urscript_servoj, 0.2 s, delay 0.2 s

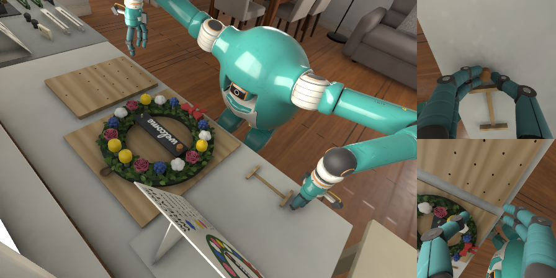R joints 116 110 -53 119 -61 107 13, 385 -357 957, 0 1 -100, -85 -52 0, 60, tips 0 -39 145, 12 38 146, -12 38 146. L joints 134 127 -107 132 -84 82 22, 340 424 780, -1 0 -100, 99 -16 -1, 13, tips 0 15 145, 12 -15 146, -12 -15 146. Torso joints 295. Base. Camera 855 368 1413, -57 -37 -74, -68 71 16
servoj([2.0172, 1.9149, -0.9174, 2.0821, -1.0695, 1.8596, 0.2260]) # right
rq_move(133) # right
set_thumb([0.000, -0.039, 0.145]) # right
set_index([0.012, 0.038, 0.146]) # right
set_middle([-0.012, 0.038, 0.146]) # right
servoj([2.3446, 2.2216, -1.8672, 2.3108, -1.4704, 1.4281, 0.3889]) # left
rq_move(228) # left
set_thumb([0.000, 0.015, 0.145]) # left
set_index([0.012, -0.015, 0.146]) # left
set_middle([-0.012, -0.015, 0.146]) # left
set_torso([0.295])
set_base([0.000, 0.000, 0.0000])

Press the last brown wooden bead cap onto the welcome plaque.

set_middle([-0.012, 0.039, 0.146]) # right
servoj([2.3788, 2.2271, -1.7359, 2.2947, -1.3709, 1.5593, 0.3899]) # left
rq_move(255) # left
set_thumb([0.000, 0.012, 0.144]) # left
set_index([0.012, -0.012, 0.145]) # left
set_middle([-0.012, -0.013, 0.146]) # left
set_base([0.000, 0.000, 0.0001])
